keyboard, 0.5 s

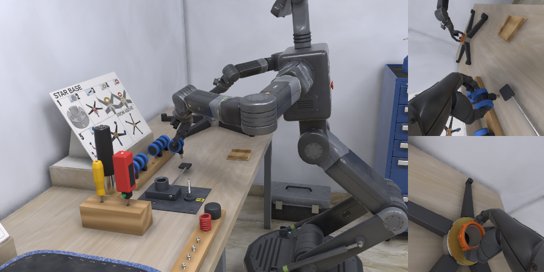R 29 518 1947, 0 100 0, -77 0 64, 67, tips 15 6 124, 24 86 125, 6 90 125, -10 43 56, -22 42 51. L -117 461 1335, -44 89 11, -24 0 -97, 41, tips 15 -19 124, 25 -74 125, 6 -75 125, -10 -43 56, -22 -42 51. Base. Camera 591, -1 32 95, 100 4 0

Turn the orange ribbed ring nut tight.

R> e39 x15 L> a1 x15
